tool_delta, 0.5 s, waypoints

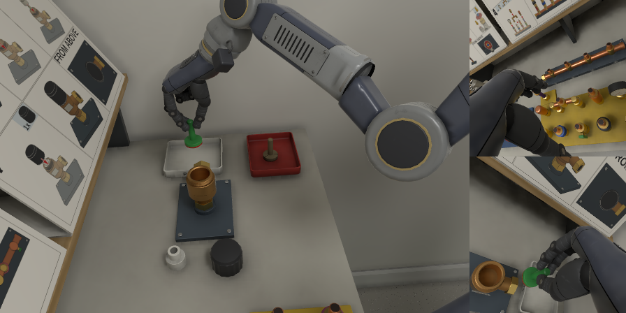R -106 415 590, 0 100 1, -99 -1 12, 4, tips 15 36 124, 24 54 125, 6 55 125, -10 42 58, -22 41 53. L 128 328 106, 0 100 0, 94 0 35, 96, tips 15 12 123, 21 -106 124, 4 -106 125, -13 -107 122, -28 -104 102. Base. Camera 591, -4 65 76, 100 6 0

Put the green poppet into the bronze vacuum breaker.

R558479506501501500496t500505499i499498499m500496498r499500499l500500500 L501500500500500500500 B500500500
